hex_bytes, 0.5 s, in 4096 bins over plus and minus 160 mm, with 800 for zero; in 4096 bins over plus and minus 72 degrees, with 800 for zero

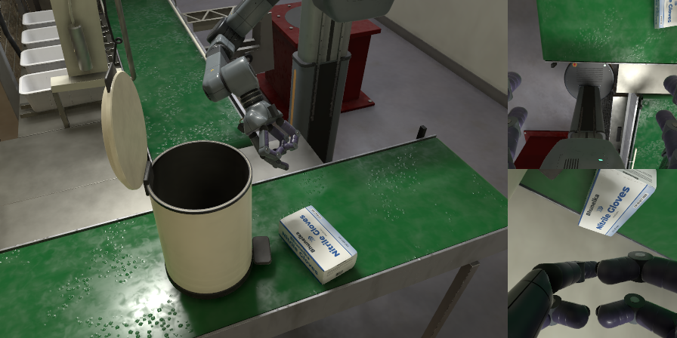R 83 748 849, 45 70 -56, 63 20 75, 0, tips 0 1 176, 22 13 130, -22 13 130, -22 -13 130. L 474 308 1110, 0 100 0, -93 0 -36, 151, tips 22 88 176, 22 -88 176, -22 -88 176, -22 88 176. Camera 1864, 0 67 74, 100 0 0

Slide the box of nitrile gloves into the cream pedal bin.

BAAABEBB08B06E49D7FFF8008008008008008008008008008008008008007FF800800800800000800800800800800800800800800800800800
